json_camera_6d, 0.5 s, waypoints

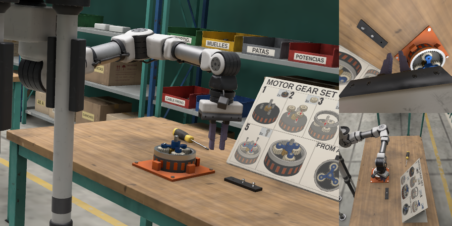R 130 88 1548, -8 98 20, -98 -5 -19, 18. Base. Camera 464, 9 -98 -19
{"arm": {"position": [0.130, 0.088, 1.548], "rotation": [0.173, 0.208, -0.963, -0.981, -0.047, -0.186], "gripper": 0.018}, "base": [0.000, 0.000, 0.000]}

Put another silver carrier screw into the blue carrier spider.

{"arm": {"position": [0.183, 0.130, 1.527], "rotation": [0.746, 0.183, -0.641, -0.662, 0.093, -0.744], "gripper": 0.018}, "base": [0.000, 0.000, 0.000]}
